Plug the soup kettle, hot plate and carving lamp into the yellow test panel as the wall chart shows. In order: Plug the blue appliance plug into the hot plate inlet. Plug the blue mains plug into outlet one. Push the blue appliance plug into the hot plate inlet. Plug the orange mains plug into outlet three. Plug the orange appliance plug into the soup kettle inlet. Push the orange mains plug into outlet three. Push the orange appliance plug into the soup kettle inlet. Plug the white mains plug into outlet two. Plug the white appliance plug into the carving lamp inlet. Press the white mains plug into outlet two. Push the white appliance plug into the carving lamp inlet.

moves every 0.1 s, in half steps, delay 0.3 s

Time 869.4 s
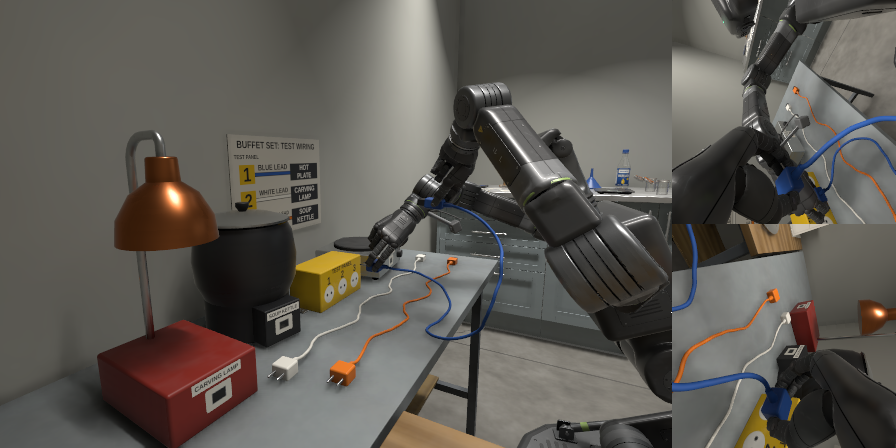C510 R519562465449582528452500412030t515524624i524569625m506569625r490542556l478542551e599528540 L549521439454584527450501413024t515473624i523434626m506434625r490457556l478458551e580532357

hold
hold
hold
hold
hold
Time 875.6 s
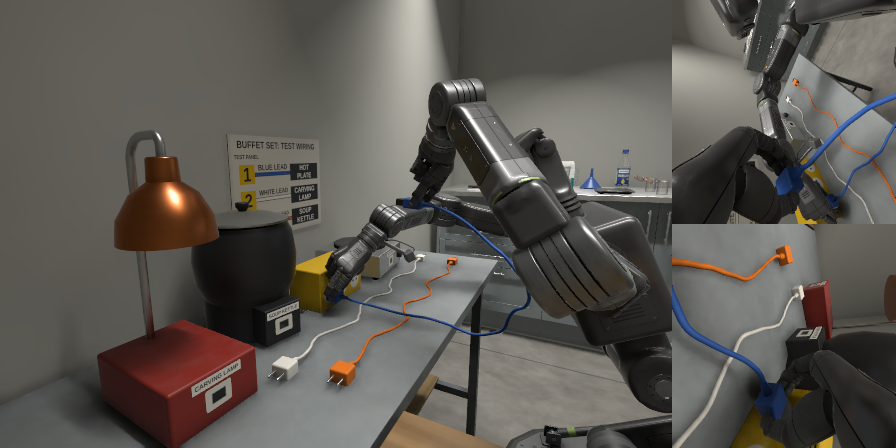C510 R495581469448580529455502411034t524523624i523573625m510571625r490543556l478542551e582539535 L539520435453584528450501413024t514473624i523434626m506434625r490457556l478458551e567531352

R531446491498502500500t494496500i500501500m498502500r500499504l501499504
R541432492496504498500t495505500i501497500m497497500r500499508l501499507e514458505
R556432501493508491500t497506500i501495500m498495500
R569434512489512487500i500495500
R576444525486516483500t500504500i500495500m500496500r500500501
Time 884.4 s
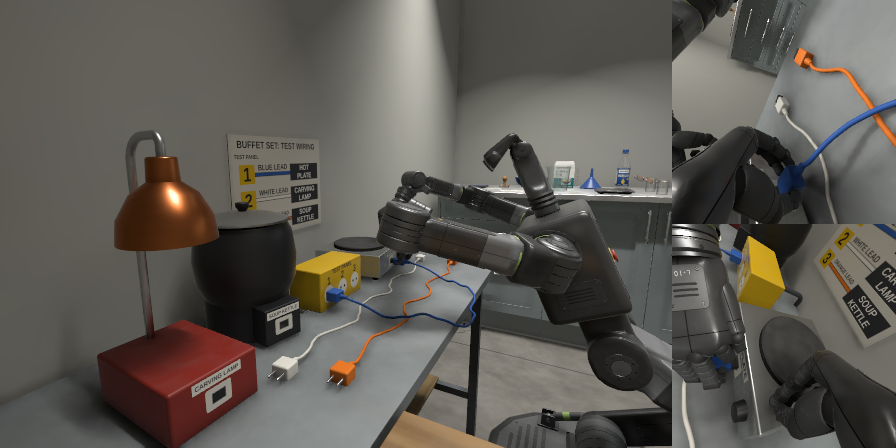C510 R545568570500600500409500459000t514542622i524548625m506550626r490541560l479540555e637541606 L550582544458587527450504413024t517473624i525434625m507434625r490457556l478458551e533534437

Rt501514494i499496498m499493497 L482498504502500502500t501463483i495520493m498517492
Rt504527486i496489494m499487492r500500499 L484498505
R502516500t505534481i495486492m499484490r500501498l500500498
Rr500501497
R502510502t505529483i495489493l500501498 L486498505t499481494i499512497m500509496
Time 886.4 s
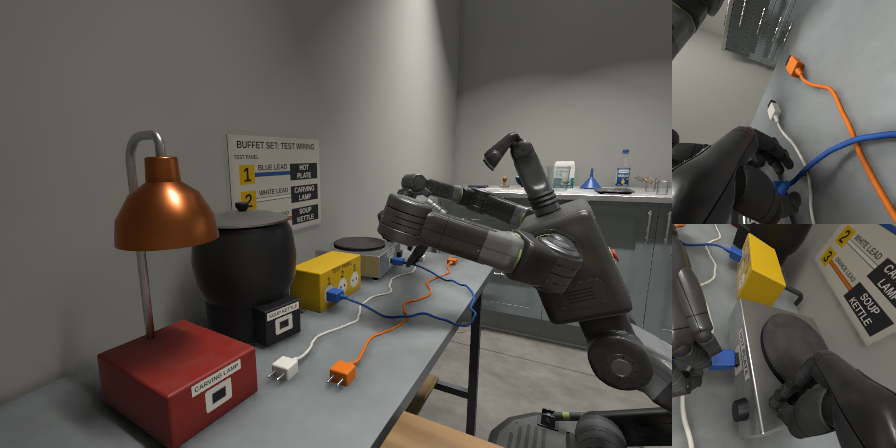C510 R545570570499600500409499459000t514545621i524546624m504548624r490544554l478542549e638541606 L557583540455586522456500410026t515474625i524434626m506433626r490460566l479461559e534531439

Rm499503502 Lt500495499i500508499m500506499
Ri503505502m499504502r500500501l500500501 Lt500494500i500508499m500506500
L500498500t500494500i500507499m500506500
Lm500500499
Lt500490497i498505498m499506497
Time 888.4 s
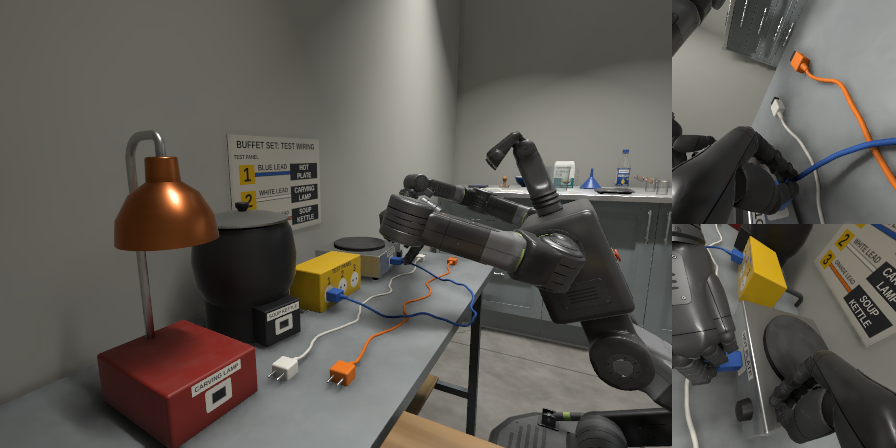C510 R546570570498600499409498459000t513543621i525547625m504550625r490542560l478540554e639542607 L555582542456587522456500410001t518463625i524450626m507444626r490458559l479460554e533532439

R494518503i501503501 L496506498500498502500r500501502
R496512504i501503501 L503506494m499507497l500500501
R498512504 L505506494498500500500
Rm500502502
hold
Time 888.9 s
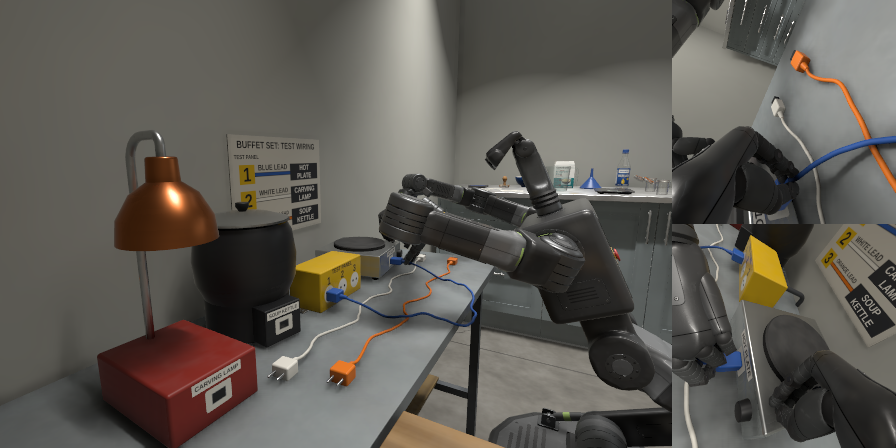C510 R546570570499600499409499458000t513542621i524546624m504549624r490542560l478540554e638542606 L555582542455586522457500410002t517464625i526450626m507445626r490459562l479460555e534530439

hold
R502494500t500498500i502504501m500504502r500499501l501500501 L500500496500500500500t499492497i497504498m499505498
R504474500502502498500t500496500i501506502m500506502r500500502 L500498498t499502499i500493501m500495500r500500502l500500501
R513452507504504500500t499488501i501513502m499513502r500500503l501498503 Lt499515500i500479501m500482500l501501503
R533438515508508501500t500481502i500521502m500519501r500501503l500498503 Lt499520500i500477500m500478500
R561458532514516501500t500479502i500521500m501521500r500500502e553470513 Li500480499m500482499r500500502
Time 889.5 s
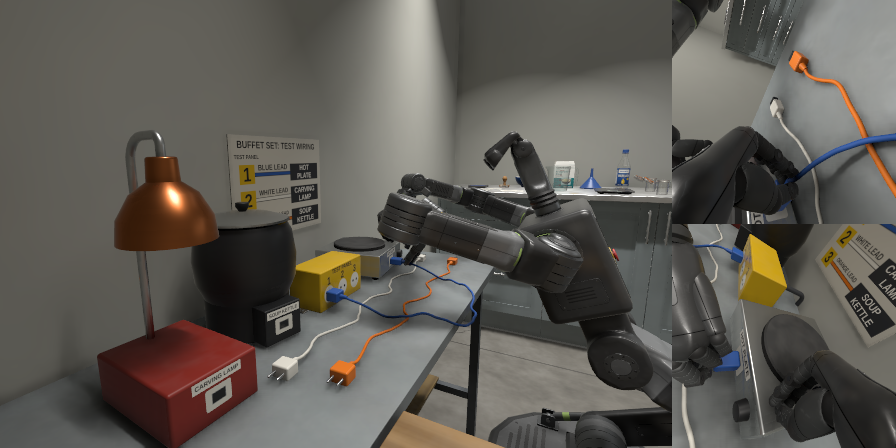C510 R545570570500600500409500458000t513542621i525548625m504550625r490542560l478540555e637541606 L555583542454586522456500410002t516464625i525450626m506445626r490460562l478460556e534530439

R584488544518522500500t501486501i499515499r500500502l500500502e578480521 L504496498i498489498m500492499l500500501
R599510555520526498500m501507499 L508486497i499495499r500500502
R599512555520526498500i499502499m501502499r500499501 L513468493i499498500
R594512551520526498500t501500501r500499501 L517448486500496502500
R582512544518522498500i499500500m501499500 L514436475500490502500i500501500m500501500
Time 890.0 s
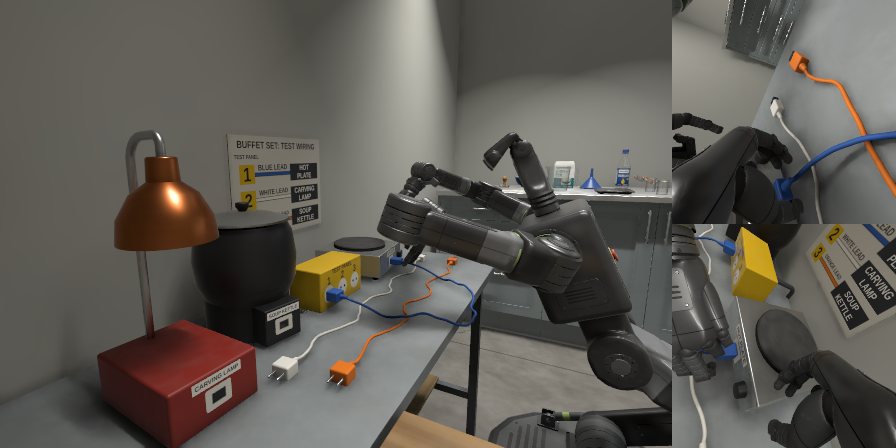C510 R555561576500600508405503468039t513520623i526573626m505575627r490542564l479538558e647535608 L555582541455586522457500410046t515483625i525424625m506422625r490460565l479461559e534530439

R565508534514518499500 L499444466500480502500i500501500e516462477
R544506524510512499500t501501500i499500500m501499499 L480462458498470500500
R523502512 L464482455498462500500
L458492454500462500500
L458498458500464502500
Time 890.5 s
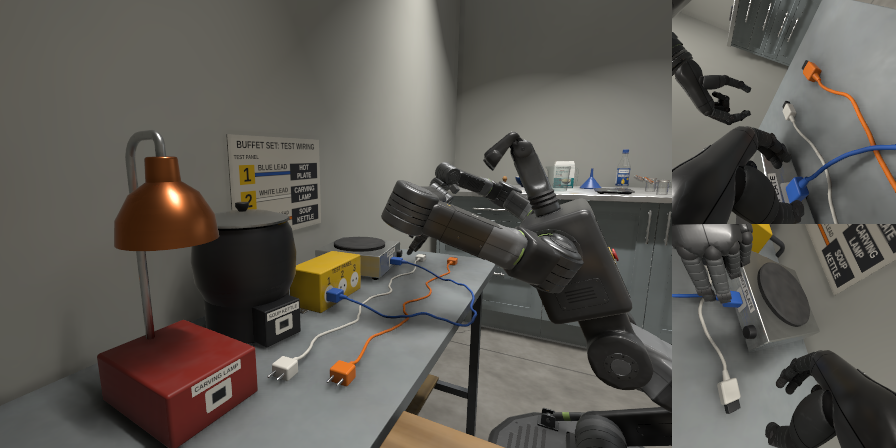C510 R577564589504597523401507488042t514518624i524575626m506576626r490541566l479538559e667537612 L558571537452586519462499407047t515485625i524422625m506422625r490460566l479461559e537523436

L463498462500468502500
L475498472498474502500
L482498480500482502500
L491498489
L497500494500496500500
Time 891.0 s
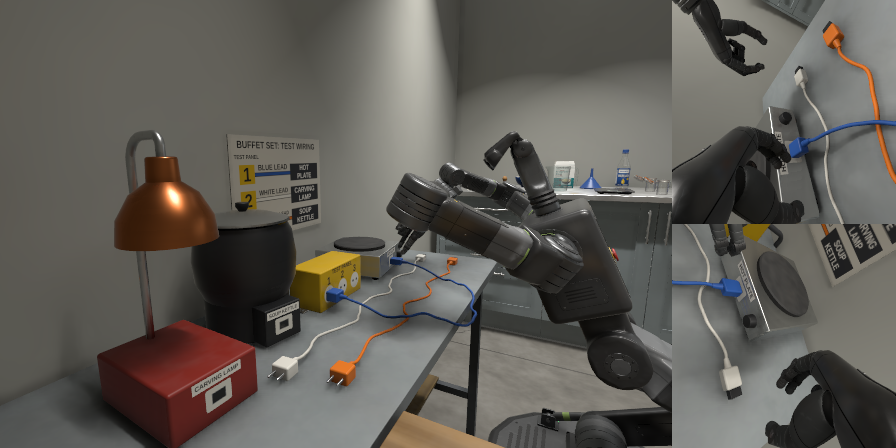C510 R579564591505597525401507490041t515519624i524575626m507575625r490541566l479538559e670538612 L549568527448586504491499400047t515485625i524422625m506423625r490460566l479461559e538520429

Le504494502
hold
hold
hold
hold
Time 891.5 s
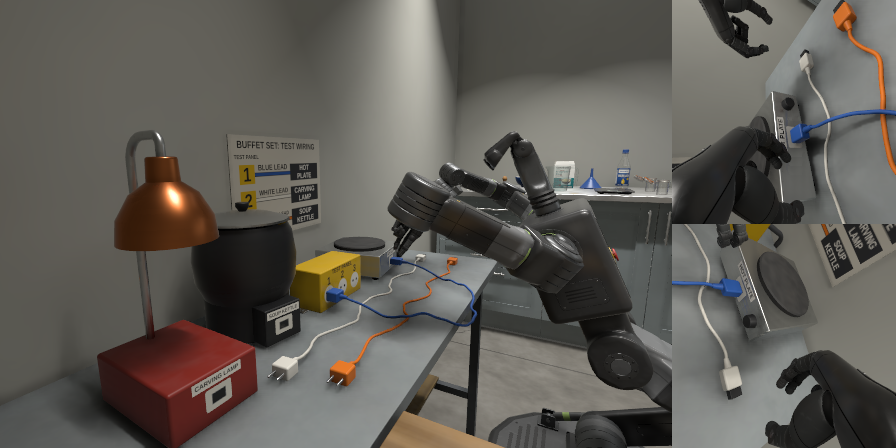C510 R579564591505597525401508490041t515519624i524575626m507575625r490541566l479538559e670538612 L546568524448585499500498400047t515485625i524422625m506423625r490460566l479461559e539520428

hold
L498500498
hold
hold
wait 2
B498506503
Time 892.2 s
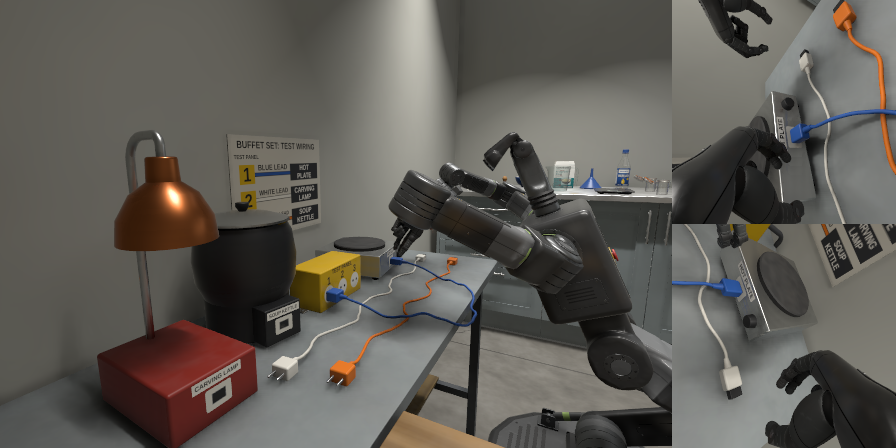C510 R579564591505597525401507490041t515519624i524575626m507575625r490541566l479538559e669538612 L546569524448585499500498400047t515485625i524422625m506423625r490460566l479461559e539519428

B495518508
B492531515
B489543520
B486552525
L502500498 B483560528
B482563530
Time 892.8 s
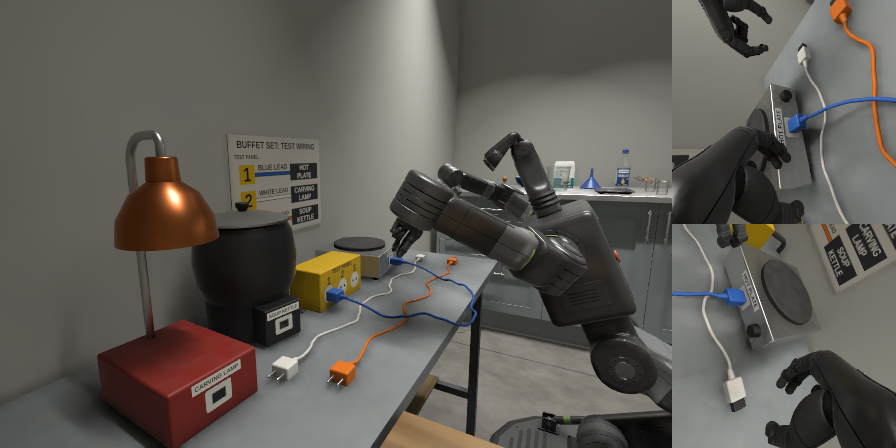C510 R575565584504597525401507488041t515519624i524575626m507575625r490541566l479538559e664538606 L543569516448585497502498400047t515485625i524422625m506423625r490460566l479461559e538520419

B482564531
B483562531
B484557528
B486552525
B488542520
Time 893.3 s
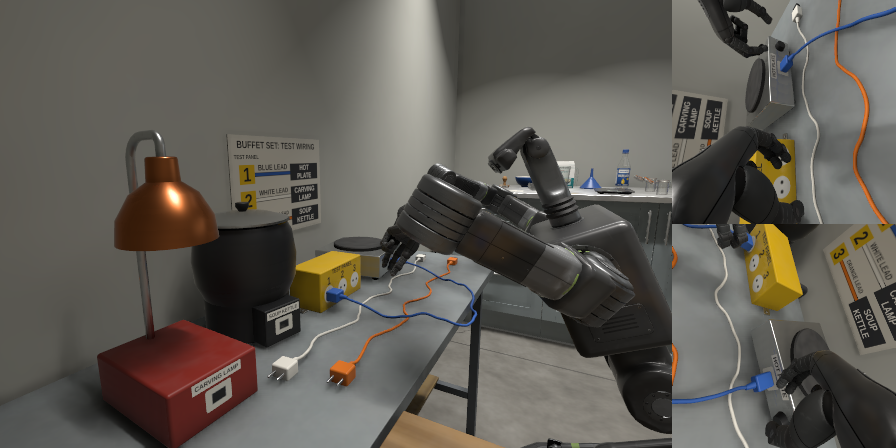C510 R556564543502597525403507478041t515519624i524575626m507575625r490541566l479538559e643538575 L531569472449585493512498401047t515485625i524422625m506423625r490460566l479461559e536519376

B491531515
B495518509
hold
hold
hold
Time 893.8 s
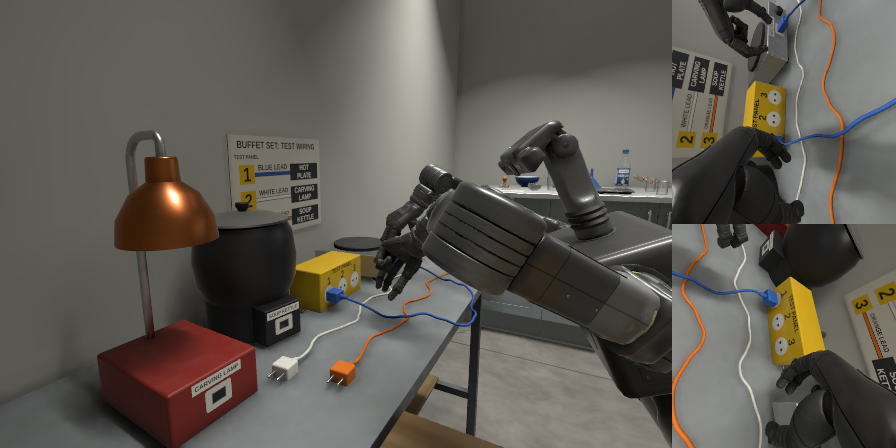C510 R543564508500597526405508470041t515519624i524575626m507575625r490541566l479539559e627538548 L524569435450586489520499402047t515485625i524422625m506423625r490460566l479461559e537519341

hold
hold
hold
hold
hold
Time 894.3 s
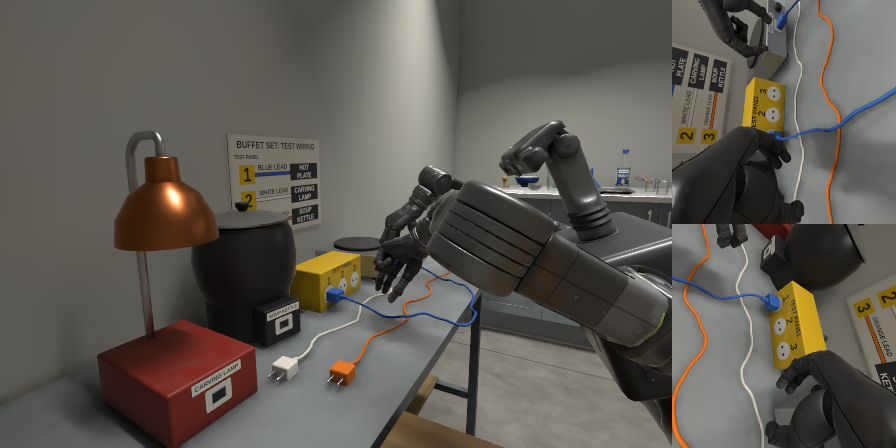C510 R543565507500597525405507470041t515519624i524575626m507575625r490541566l479539559e626538546 L524569434449585488521498402047t515485625i524422625m506423625r490460566l479461559e537519339

R515500511502506500500 L495498489500494502500
R530500527506512503500 L486496479500488502500
R550504549510518505500 L475496466500478504500
R564506564514524505500 L468494457502472504500
R577508575516530505500 L461496448499466506500
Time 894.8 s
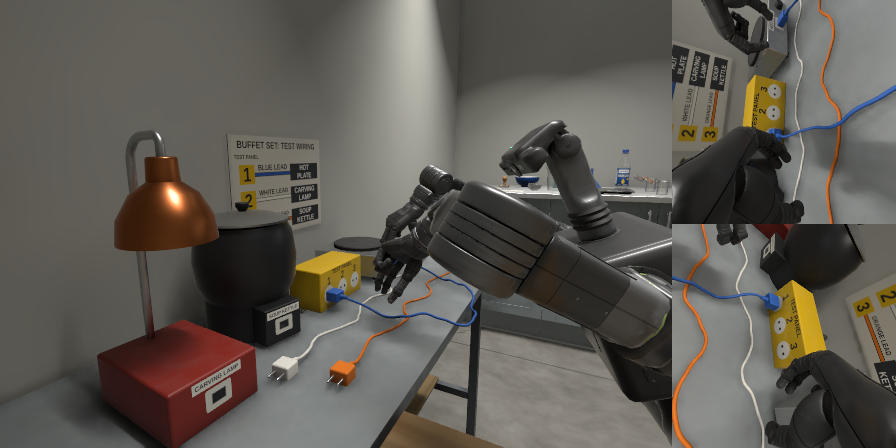C510 R544565508500597526404508472041t515519624i524575626m507575625r490541566l479539559e627538546 L523569433449585487523498403047t515485625i524422625m506423625r490460566l479461559e537519339

R581508580516534505500 L459498446499462506500e507496485
R583508582516534503500 L461500446499462506500
R585510582514536503500 L465500447500462504500
R585510580512538501500 L467502447498462504500
R587510578512540501500 L469504449498460504500
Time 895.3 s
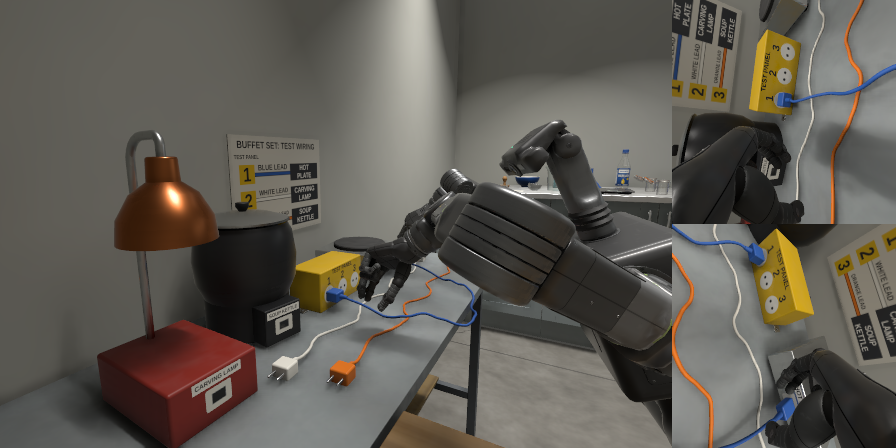C510 R561567525503593537400505495041t515519624i524575626m507575625r490541566l479539559e644544549 L514568421451583474547500412047t515485625i524422625m506423625r490460566l479461559e539520334

R585510578512540499500 L470506451498460502500
R585510576510540499500 L472506451498462502500e500498504
R580508572510538499500 L476508454498464502500e499498508
R572508565510534501500 L480506460498468502500e499496506
R556506549508526501500 L485506470498476502500
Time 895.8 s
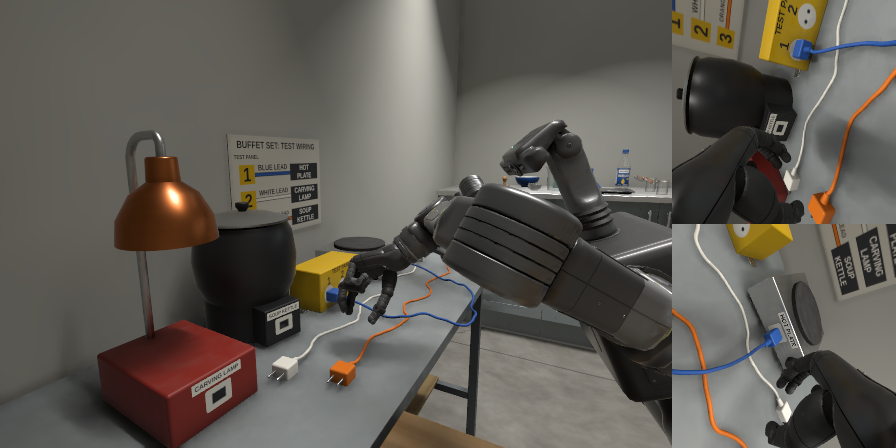C510 R582570546514589543404502528041t515519624i524575626m507575625r490541566l479539559e664553547 L507570408461582458573500432047t515485625i524422625m506423625r490460566l479461559e539520333

R539504536504518498500 L490502479498484500500
R520498518502510498500 L495500488498492500500
L499500494500496500500
hold
R500498496
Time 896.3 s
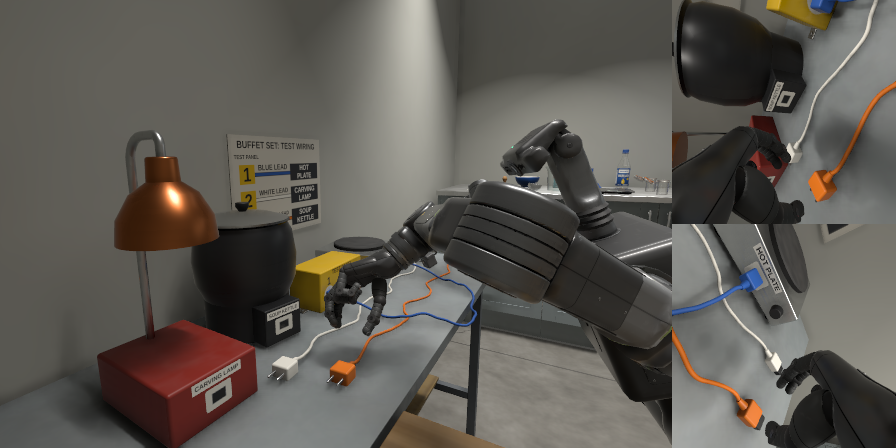C510 R596572560525587543413500549041t515519624i524575626m507575625r490541566l479539559e676558543 L503571400470581449586500449047t515485625i524422625m506423625r490460566l479461559e539519334

hold
R504506502 L499504494
R507518511e514514495 L493518485500502500500
R512534517502498500500e525520488 L488536477
R516548522e534524481 L487550471500502500500e496528476
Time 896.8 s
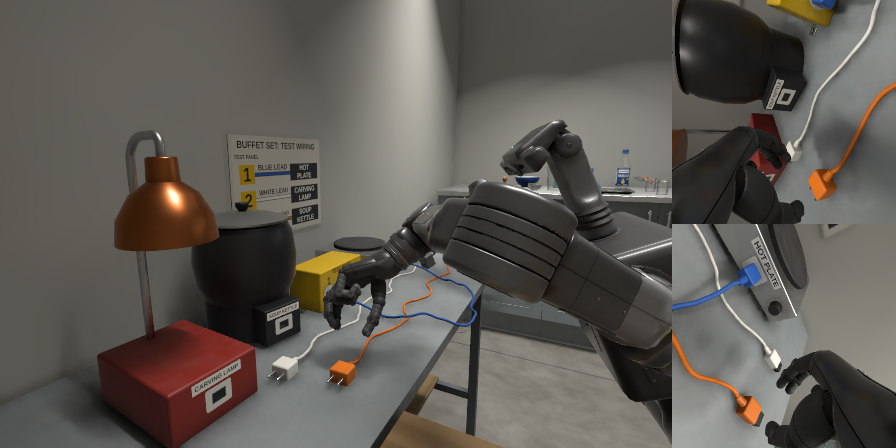C510 R597572560525587543413500550041t515519624i524575626m507575625r490541566l479539559e676558543 L503571400471581449587500450047t515485625i524422625m506423625r490460566l479461559e539519334

R514550519 L488552473e496526480
R511546513500498502500 L494548481e493524489
R506544505 L497546492e490520497
R500538500 L498538498
R500526498 L502528498
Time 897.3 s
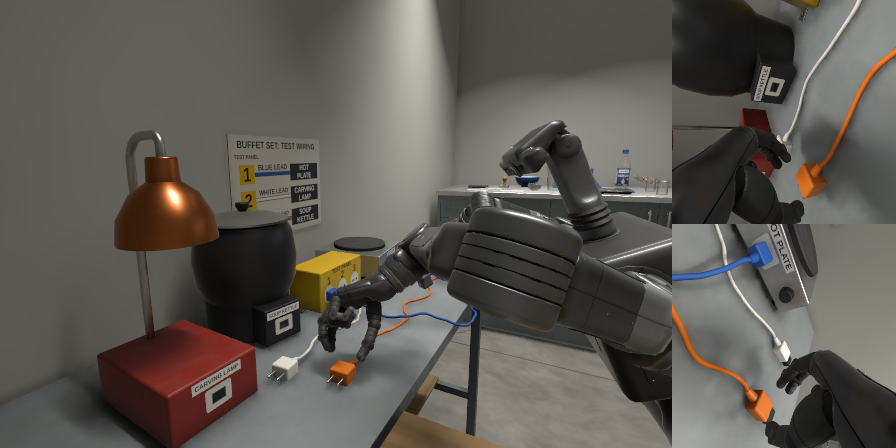C510 R599582565525586544413500549041t515519624i524575626m507575625r490541566l479539559e683562540 L500581395470581449586500449047t515485625i524422625m506423625r490460566l479461559e539524329

R502512498 L502514498
hold
hold
Rt500504500i500495500m500496500 Lt500494500i500505500m500505500
hold
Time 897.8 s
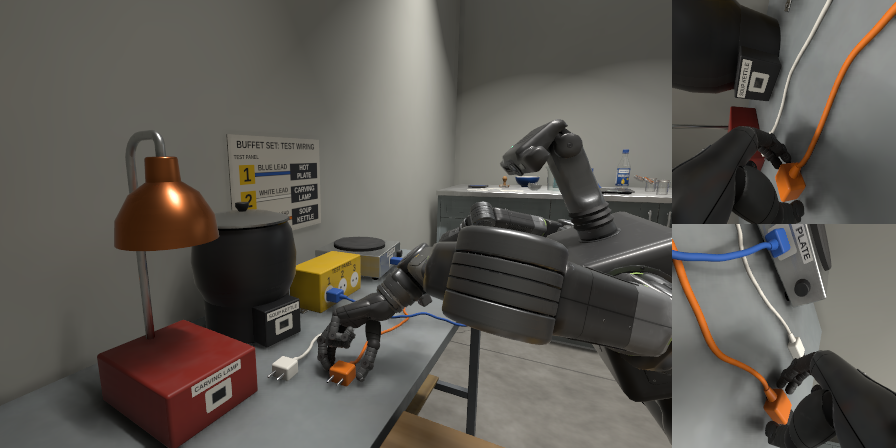C510 R599589565524587544413500548041t515519624i523575626m507575625r490541566l479539559e686563538 L500589395470581449586500449047t515485625i524422625m506423625r490460566l479461559e537528330

Rt500504500i500495500m500496500 Li500505500m500505500
Rt500503500i500495500m500496500 Lt500495500i500505500m500505500
Rt500503500i500495500m500496500 Lt500495500i500505500m500505500
Rt500503500i500494500m500496500 Lt500498500i500505500m500505500
Rt500501500i500499499m500496500 Lt501491498i499503499m500503499r500500499
Rt500499500m500496500 Lt502476493i498510497m500509496r500500497l500500498
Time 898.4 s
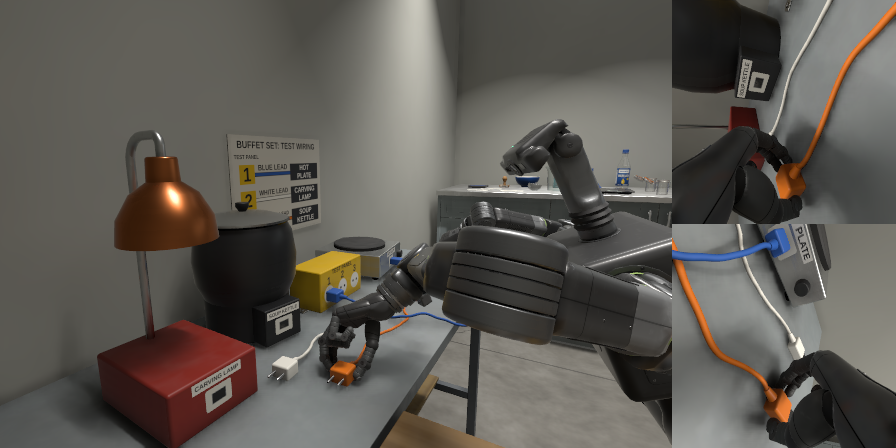C510 R600589565524587544413500548031t515523624i523569626m507570625r490541566l479539559e686563538 L500589395470581449586500449035t515479625i524429625m506429625r490460566l479461559e537528330

Rm500498500 Lt504462486i498516495m499515494
Rt501515497i499492499m499495498r500500499l500501499 Lt504462484i498519494m499518492r500500497l501500497
Rt503530490i498485496m499489495r500500497l501501498 Lt504462484i498521494m499519492r500500497
Rt504540483i498480493m499483492l501501497 Ll501499498
Rt504538484r500500497 Lr499500497l500500498
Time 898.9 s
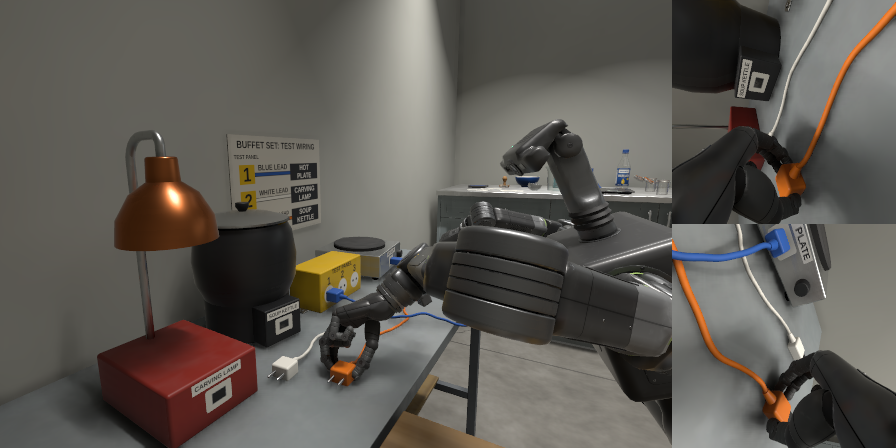C510 R599589565524587544413500548029t515522624i524567625m507566625r490541566l479539559e686563538 L500589395470581449586500449030t515476624i523430625m507430625r491460564l479461558e537528330

Ri497479493r500500497l500500498 Ll500500498
Rm499482492r500500497l500500498 Lr500500497l500500498
Rr500500497l500500498
R500498498 Lr500499498l500499498
R500496498t505537484r500501497l500501498 L500496498
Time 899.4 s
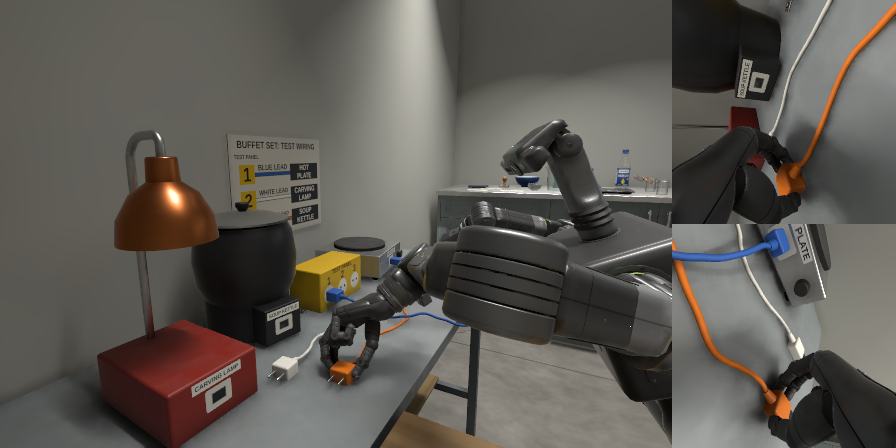C510 R600589565524587544413500548024t515526624i524565625m507565625r490541562l479540556e686563538 L500589395470581449586500449030t515475624i524430626m507430625r490460560l479460555e537528330

R500480498 L500482498
R500460496 L502462500502502500500r500499499l500499499
R501438494500496500500i497479492r499501498l500501498 L505440507502504500500
R499424488500492500500 L509430515500510500500
R496420480502482500500 L513438535500520500500r499499499e509472511
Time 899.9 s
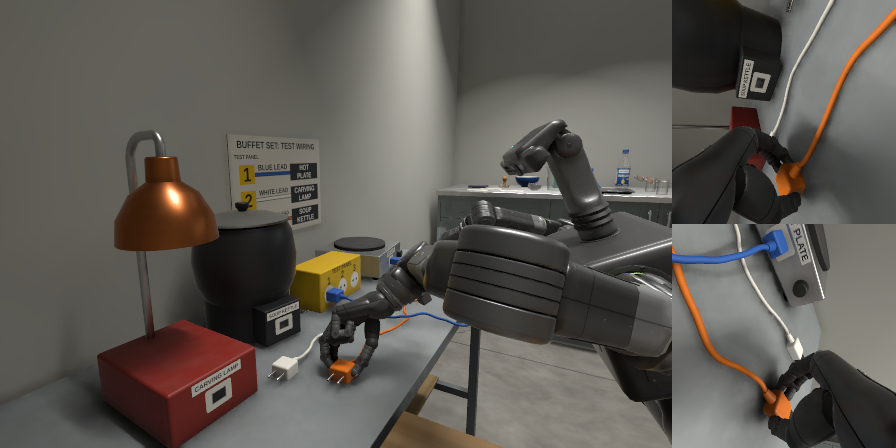C510 R599587565524587544413500549024t514526624i523565626m507565625r490541558l479541553e686563538 L500587395470581449586500449030t515475624i524430626m507430625r490459557l478459552e537528329

R493422471502472500500 L519454554500528500500e504472520
R491430465502464500500 L524472568500536500500e497480528
R490436461502462500500 L526480571500538500500e493488528
R490442459502460500500 L525486573502540500500e491494527
R490444461502460500500 L526488571502540500500e491498529
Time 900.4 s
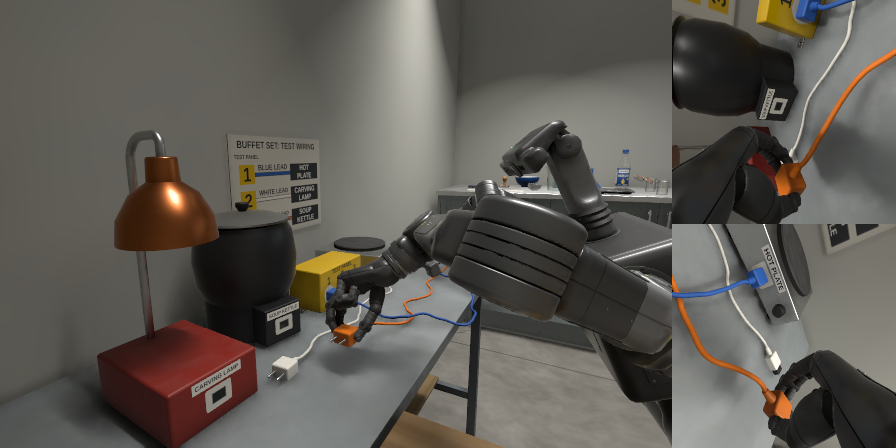C510 R598570561517586548407499536024t514526624i523565626m507565625r490542556l478542551e682562540 L502574403463581454578500437030t515475624i524430626m507430625r490458556l478458551e539522330

R490444461500460500500 L525488573502540500500e492496525
R490442461500460500500 L525486573500540500500
R490440461502460500500 L523484572500540500500
R490442461502460500500 L526486571500540500500
R490444461502460500500 L524486570502540500500
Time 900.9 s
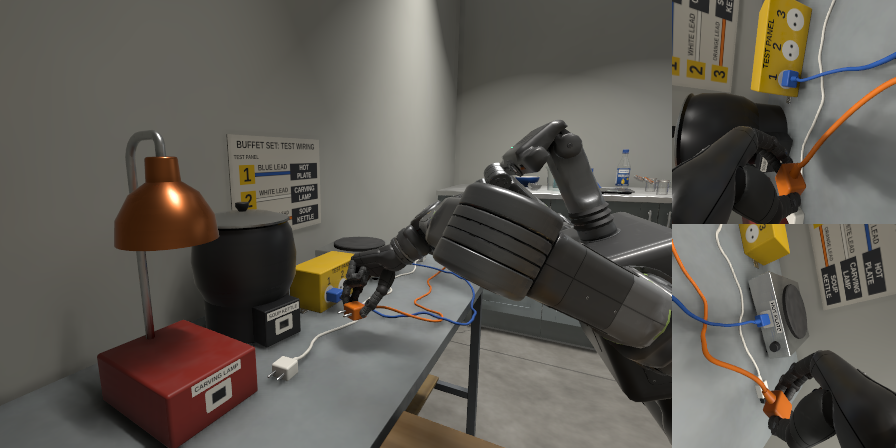C510 R595557552500586552400499503024t514526624i522565626m507565625r490542556l478542551e679561542 L507571422450581469553500415030t515475624i524430626m507430625r490458556l478458551e537520337

R488444461500462500500 L525488573502538500500e491500533
R490442461500462500500 L523486572502538500500e493498535
R489442463500460500500 L523486572502540500500e493500537
R489442463502460500500 L523484572502540500500
R490442461502460500500 L524486570502540500500
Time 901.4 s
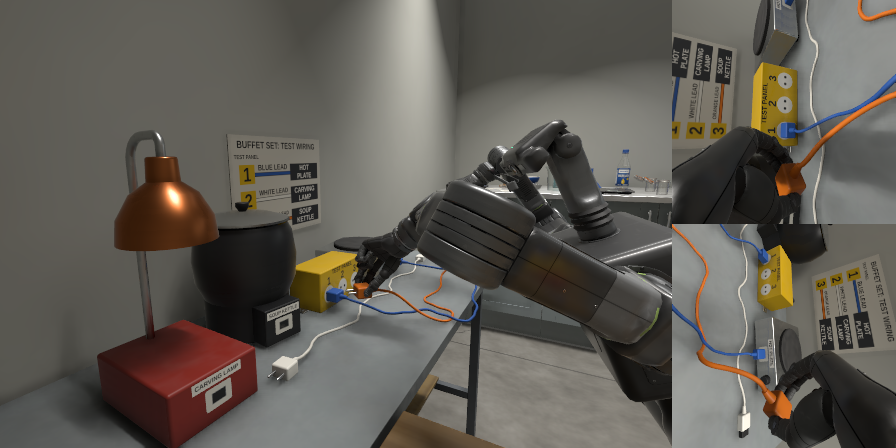C510 R591543543483585550405499470024t514526624i522565626m507565625r490542556l478542551e673556545 L513568441442581487522500402030t515475624i524430626m507430625r490458556l478458551e535520345

R490444461502460500500 L524488570500540500500
R489444465500462500500 L522486570500540500500
R489448467502464500500 L521486572500538500500e491510549
R491452469502466500500 L523486572502540498500e491514549
R494462475500474500500 L524486570502540500500
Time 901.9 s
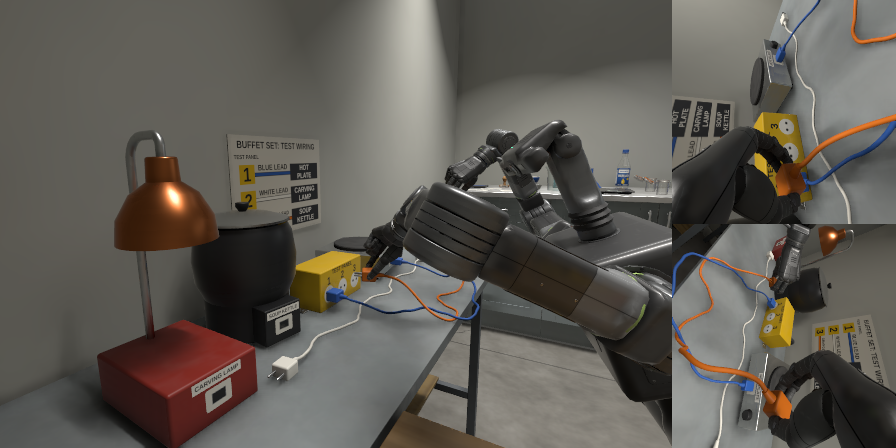C510 R588530534467584543420499439024t514526624i522565626m507565625r490542556l478542551e665549547 L518565460441581507488500401030t515475624i524431626m507430625r490458556l478458551e533521354

R496472482500482500500 L522484568502538500500
L520486566500536500500
L517488560500532500500
R502496496 L514490545502526500500
L511492531502518500500
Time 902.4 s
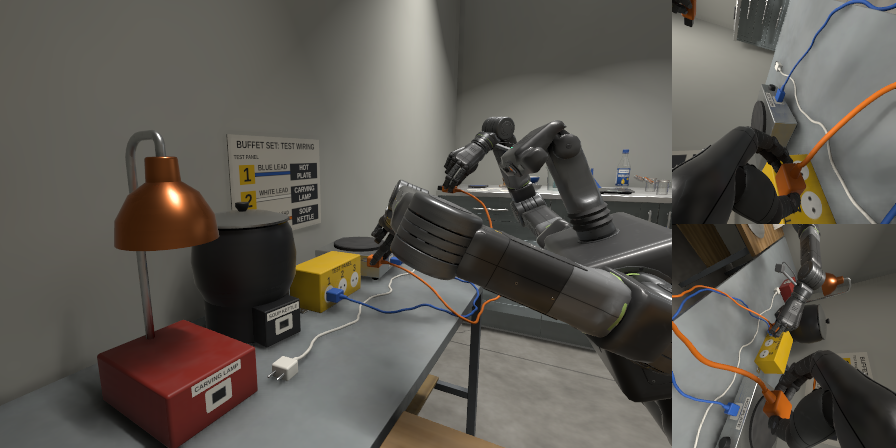C510 R585521528458584535436500423024t514526624i522565626m507565625r490542556l478542551e657543548 L523562479447581525457500410030t515475624i524431626m507430625r490458556l478458551e531524366

L507494513502510500500
L504496502
R500498498
hold
L500498498
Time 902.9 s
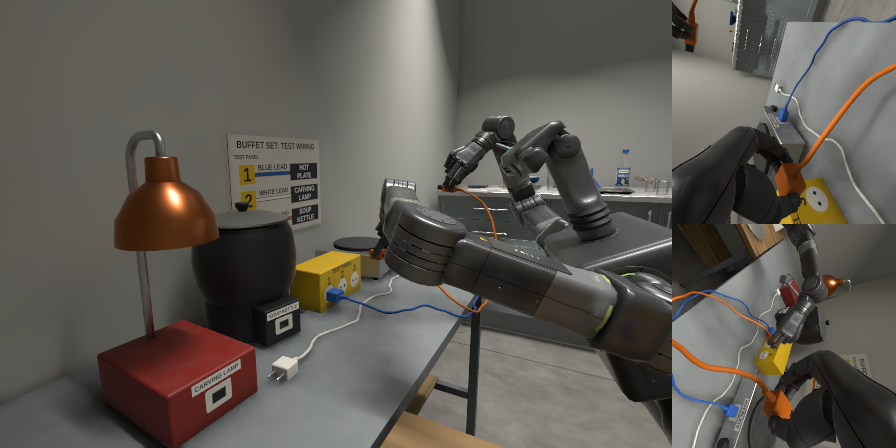C510 R585520528458584535436500423024t514526624i522565626m507565625r490542556l478542551e657542548 L526561488452581534442500418030t515475624i524431626m507430625r490458556l478458551e530530376

hold
hold
hold
hold
L500510498e501498506
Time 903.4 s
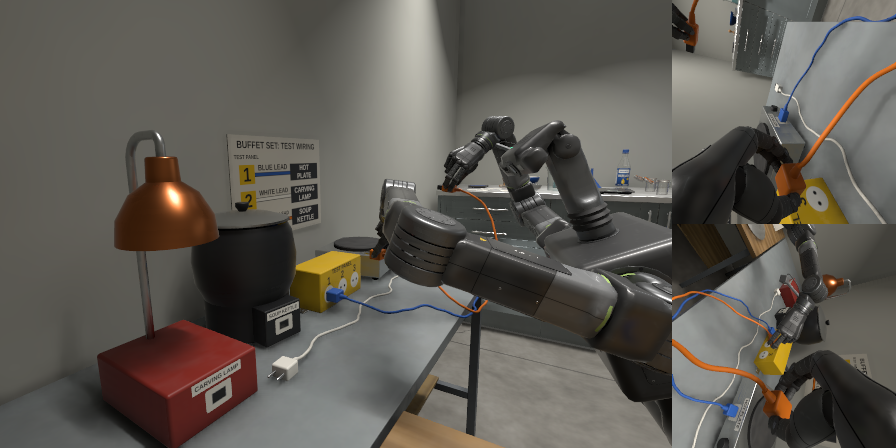C510 R585521528458584535436500423024t514526624i522565626m507565625r490542556l478542551e657542548 L526561488452581534442501418030t515475624i524431626m507430625r490458556l478458551e529530376

Rt506536485i498478491m499483493r500501500e496504502 L498526500498498500500
L494548501
L492564503500498498500
L491570505500498498500
L492564503e493530507
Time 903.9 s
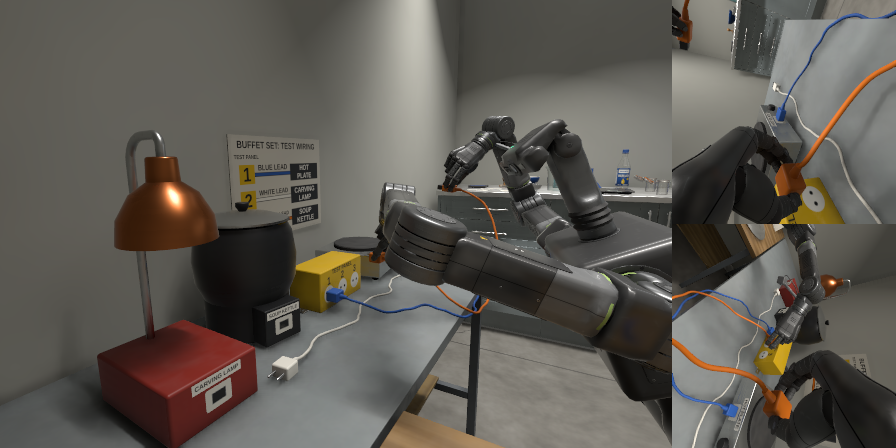C510 R585521528458584535436500423024t515526624i523565625m507565625r490542556l478542551e657542548 L525564488452581533443500418030t515475624i524431626m507430625r490458556l478458551e530530376

L491550505500498500500e497522512
L487536507e499518514
L483518510
L481508510
L483498508
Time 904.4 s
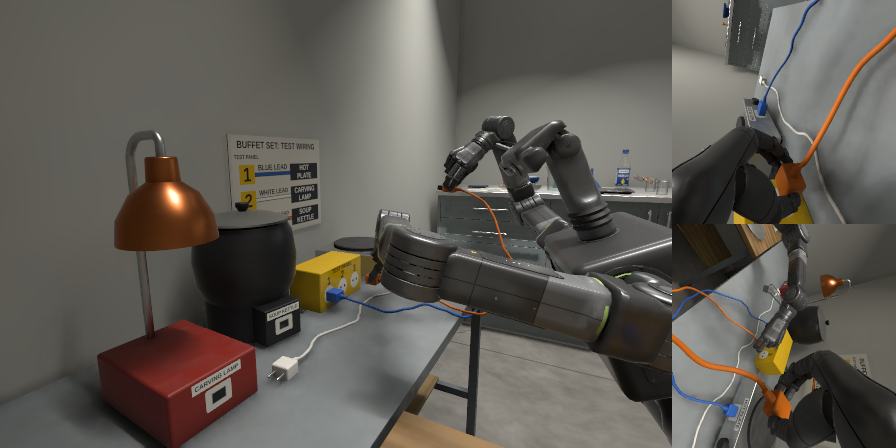C510 R585520528458584535436500423024t515526624i523564625m507565625r490543556l478541551e656542548 L523580490452582532444500417030t515475624i524431626m507430625r490458556l478458551e528537377

L488496505
R502496496 L489496505
L489498505
L488498505500502500500
L484496503500504500500
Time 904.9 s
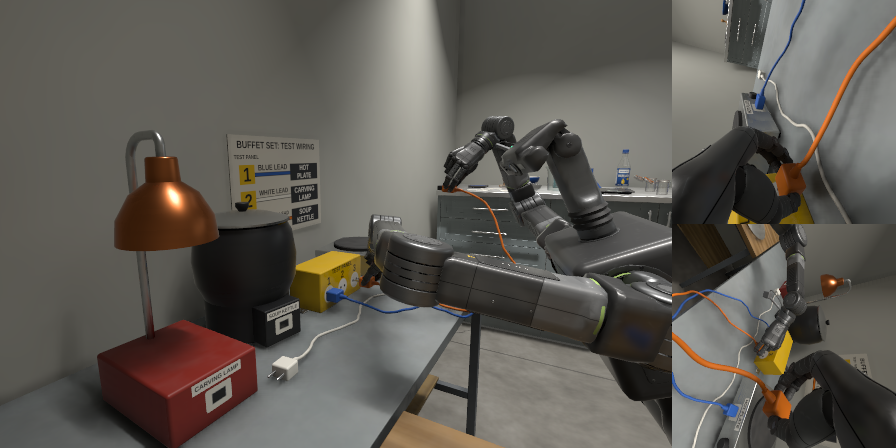C510 R585521528458584535436500423024t515526624i523564625m507565625r490543556l478541551e657542548 L518582492452582532444500417030t515475624i524431626m507430625r490458556l478458551e528540380

hold
L492496497502502500500
hold
hold
hold
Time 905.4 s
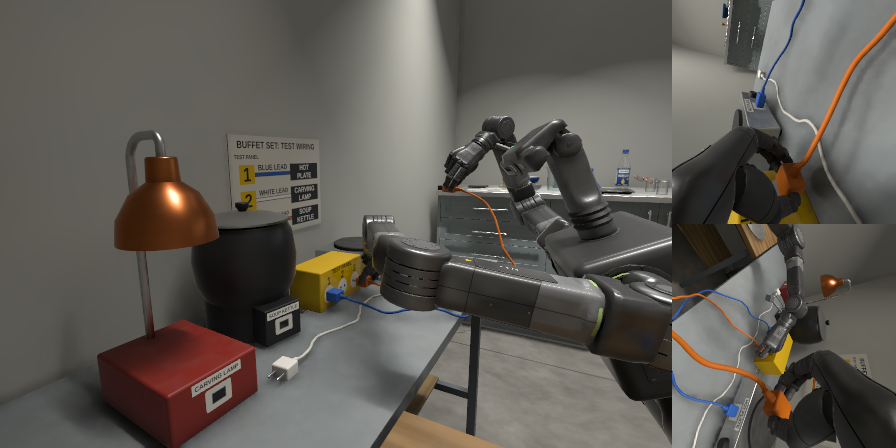C510 R585521528458584535436500423024t515526624i523564625m507565625r490543556l478541551e657542548 L516582494453582533442501418030t515475624i524430626m507430625r490458556l478458551e527542382

L490498503500498504500t506452475i496528489m498526488r500499500
L483498508501498508500t507449472i496530488m498527487
L473496512499506510500t507449471i496530487
L467494509497514508500
L459494506497520508500
L453494508499520508500t504450470i504530489
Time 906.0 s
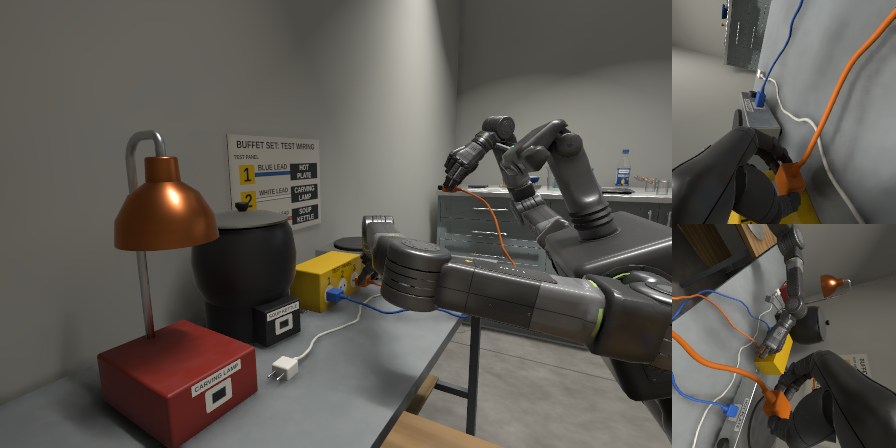C510 R585521528458584535436500423024t515526624i523564625m507565625r490543556l478541551e657542548 L515582495452581534442500418029t516475624i524430626m501431625r490457556l478458551e528543383

L451496508501522506500
L453498506502520504500
L457502504504504504500t495454473i500533488m506523490
L463502505504484504500
L476506504504470500500e499480490
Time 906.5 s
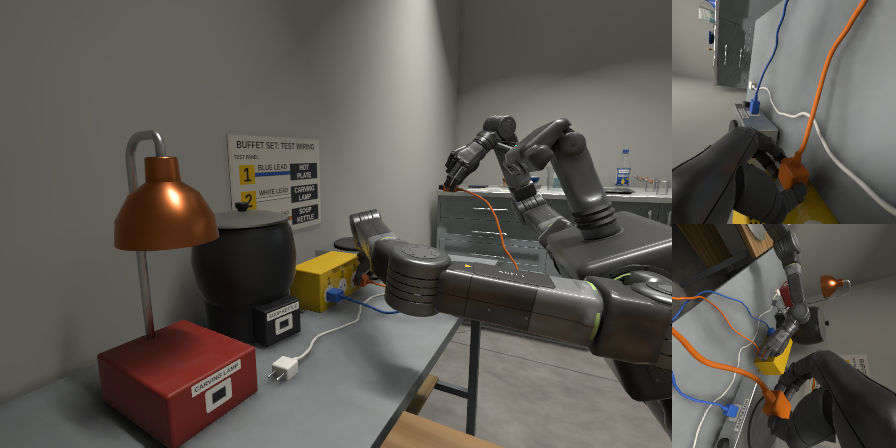C510 R586520527458584535436500423024t515526624i523564625m507565625r490543556l478542551e657542548 L513581496455580539428493431024t529469622i520427626m499434623r490457556l478458551e529547388

L492512497504466496500e495478484
L501512494505470494500e498474482
L505512492505476494500e497484486
Le501488494
Lt495452471
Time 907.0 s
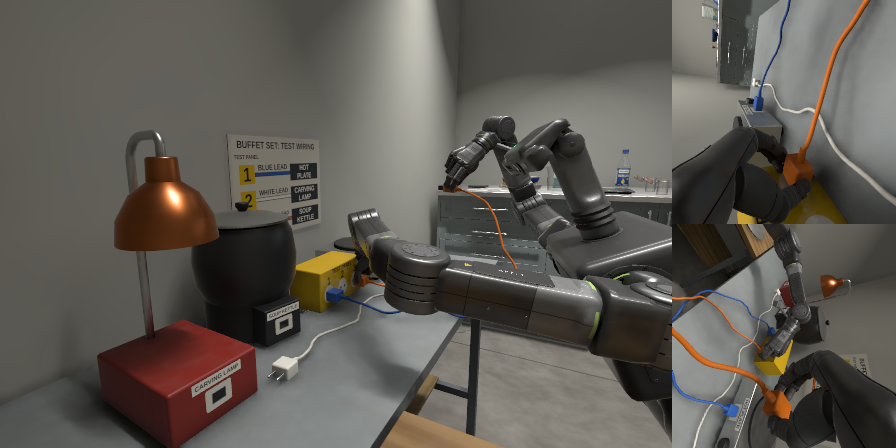C510 R586521528458584535436500423024t515526624i523564625m507565625r490543556l478541551e656542548 L511580497453579538433496426026t533470622i523427626m508431624r490457556l478458551e528546387

L499510494496496500500
hold
hold
hold
L499508494t497472490i499516496m498514496
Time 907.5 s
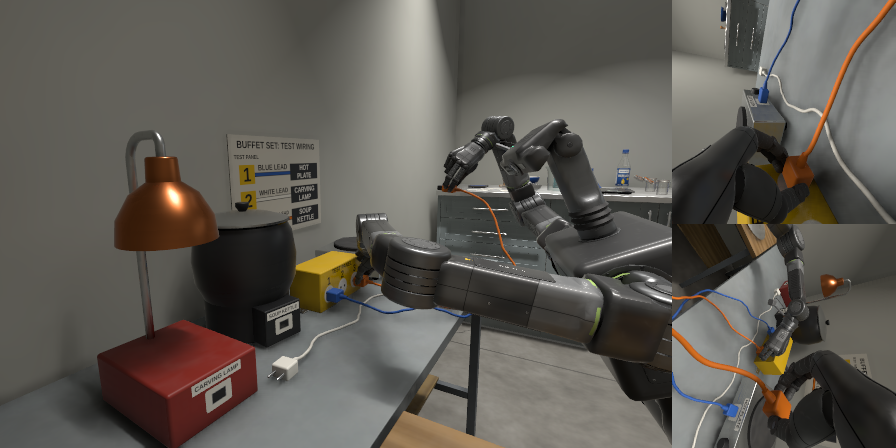C510 R585521528458584535436500423024t515526624i523564625m507565625r490543556l478542551e656542548 L512580497451579536441500420027t529472623i523428626m508430624r490457556l478458551e528542385

L498506496498498500500t501500500i500501500m500501500
L498504498t500501500i500499500m501499500
L496502498t500501500i500498500m501498501
L496500498498500500500t499501500i499498500m501498501
L500500496500500500500t500501499i499498499m500498500
L519504486500496500500t494511500i500494500m499491501r500502503l500501501
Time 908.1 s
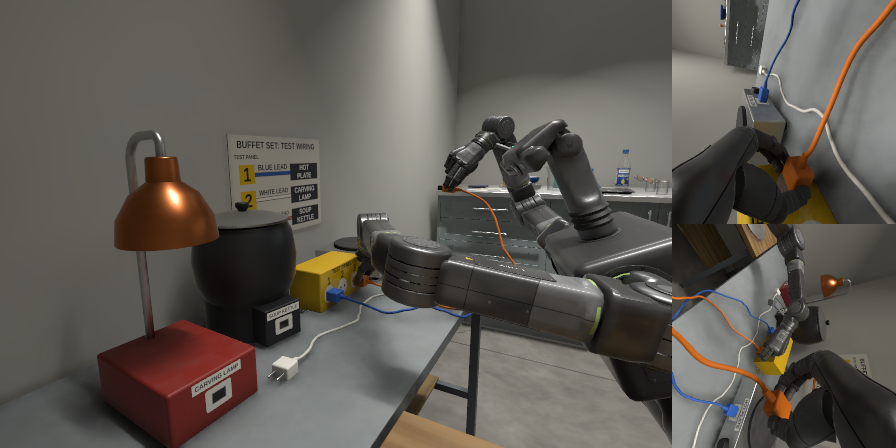C510 R585521528458584535436500423024t515526624i523564625m507565625r490543556l478542551e656542548 L512580497450579535441499419032t530474624i523426626m508429623r490457556l478458551e528542385

L539510473500492498500t490509501i501495500m499490501r500503504l501503503
L555510465498490498500t489506501i501499500m498492501r500502507l501502505
L553510465498490496500t491497501i501504500m498503501r500501507l501501507
L536508477498492498500t494494500i500505499m499505500
L513504491i500506500m500505500r500500503
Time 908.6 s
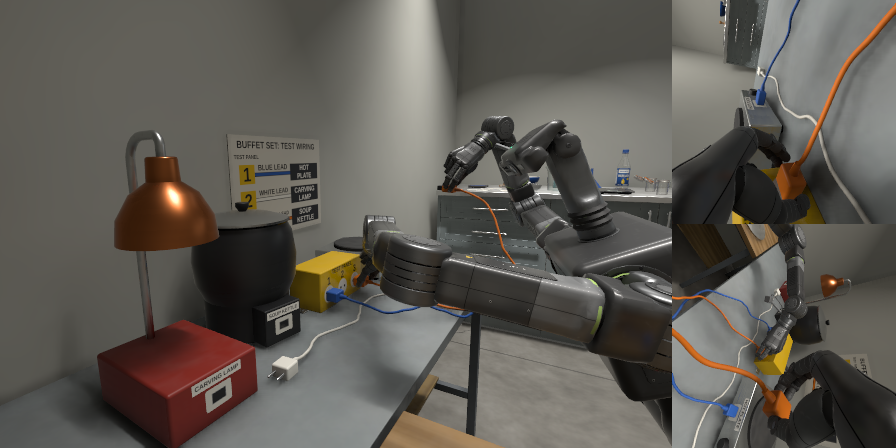C510 R585521528458584535436500423024t515526624i523564625m507565625r490543556l478541551e656542548 L516582494450580534444499417048t522483624i523420626m508419625r490460560l478461553e528541382

Lt499496500i500506500m500505500
L498498500t500497500m500505500
L498496500t500497500i500506500m500505500
Lt500496500i500506500m500505500
L498498500t500496500i500506500m500505500
